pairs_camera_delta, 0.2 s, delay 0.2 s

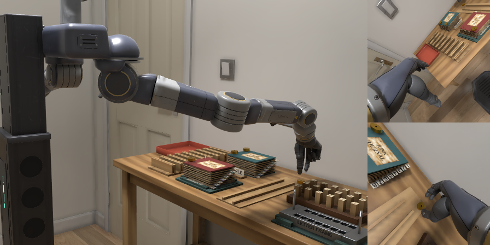R 406 158 1385, -2 98 18, 51 -14 85, 35, tips 15 22 124, 24 72 125, 6 71 125, -10 40 66, -22 39 60. L -269 -103 1593, -12 99 10, -92 -7 -39, 96, tips 15 12 123, 21 -106 124, 4 -106 125, -13 -107 122, -28 -104 102. Base. Camera 443, 2 -98 -18

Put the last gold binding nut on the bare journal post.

R: position x=+0 y=+7 z=+1 rotation rx=-0.1 ry=+0.1 rz=-0.3 grip=+1 thumb thumb_x=+0 thumb_y=+0 thumb_z=+0 index index_x=+0 index_y=+0 index_z=+0 middle middle_x=+0 middle_y=+0 middle_z=+0 ring ring_x=+0 ring_y=+0 ring_z=-1 little little_x=+0 little_y=+0 little_z=+0 | L: position x=-1 y=+0 z=+0 | base forward=+0 left=+0 turn_left=+0.0
